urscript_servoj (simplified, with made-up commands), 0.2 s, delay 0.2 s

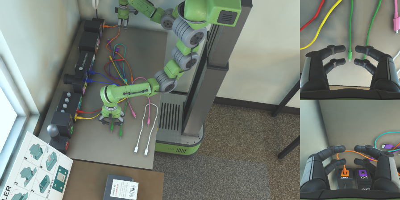R joints 11 -12 41 87 115 154 13, 443 -268 75, 1 0 -100, 0 100 0, 18, tips 19 -17 131, 18 17 130, -18 17 131, -18 -18 130. L joints 36 -5 25 90 124 144 91, 388 416 32, 0 0 -100, -100 -6 0, 20, tips 18 18 131, 18 -18 131, -18 -18 130, -18 18 131. Torso joints 695. Base. Camera 207 1142 1337, 0 -57 -82, -99 -11 8
right: servoj([0.1947, -0.2174, 0.7192, 1.5163, 2.0011, 2.6950, 0.2293])
right: rq_move(218)
right: set_thumb([0.019, -0.017, 0.131])
right: set_index([0.018, 0.017, 0.130])
right: set_middle([-0.018, 0.017, 0.131])
right: set_ring([-0.018, -0.018, 0.130])
left: servoj([0.6230, -0.0860, 0.4442, 1.5751, 2.1582, 2.5073, 1.5923])
left: rq_move(215)
left: set_thumb([0.018, 0.018, 0.131])
left: set_index([0.018, -0.018, 0.131])
left: set_middle([-0.018, -0.018, 0.130])
left: set_ring([-0.018, 0.018, 0.131])
set_torso([0.695])
set_base([0.000, 0.000, 0.0000])

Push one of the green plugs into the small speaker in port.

right: set_index([0.018, 0.018, 0.131])
right: set_middle([-0.018, 0.017, 0.130])
right: set_ring([-0.018, -0.018, 0.131])
left: servoj([0.6149, -0.0718, 0.3851, 1.5773, 2.2097, 2.4208, 1.6696])
left: set_index([0.018, -0.017, 0.131])
set_base([0.000, 0.000, 0.0001])
